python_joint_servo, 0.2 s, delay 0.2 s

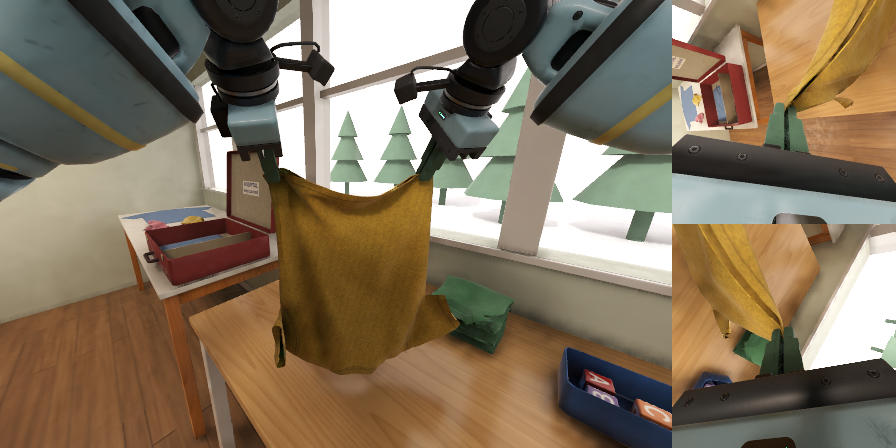R joints 157 28 -80 71 85 -93 -57, 637 -186 460, 66 6 -75, 74 15 66, 3. L joints 151 13 -64 73 69 -108 -25, 595 77 461, 67 1 -74, -72 -19 -66, 3. Torso joints 323. Base. Head -3 15. Camera 234 -5 473, 96 -5 -26, -5 -100 0
right.servo_j([2.746, 0.485, -1.391, 1.233, 1.478, -1.616, -0.988])
right.gripper.move(0.003)
left.servo_j([2.629, 0.220, -1.112, 1.277, 1.198, -1.877, -0.441])
left.gripper.move(0.003)
torso.move(0.323)
base.move(0.000, 0.000, 0.000)
head.move(-0.051, 0.261)

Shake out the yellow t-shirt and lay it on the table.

right.servo_j([2.725, 0.514, -1.365, 1.183, 1.503, -1.593, -1.222])
left.servo_j([2.653, 0.150, -1.105, 1.306, 1.206, -1.935, -0.166])
left.gripper.move(0.000)
